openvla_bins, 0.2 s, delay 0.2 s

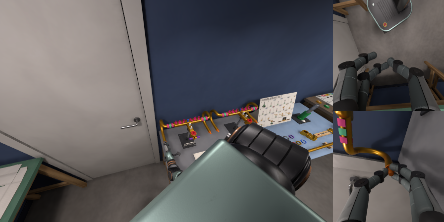R -8 260 885, -27 -63 73, 28 68 68, 2, tips 0 -8 146, 12 10 146, -12 13 147. L -300 606 461, 3 68 73, 4 73 -68, 8, tips 0 6 144, 12 -33 146, -12 -5 145. Base. Head -38 47. Camera 1694, 0 -69 -73

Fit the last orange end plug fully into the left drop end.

129 130 126 128 128 128 21 128 125 128 128 131 127 128 131 128 128 128 128 128 128 128 14 128 128 128 128 128 128 128 128 128 128 128 128 128 128
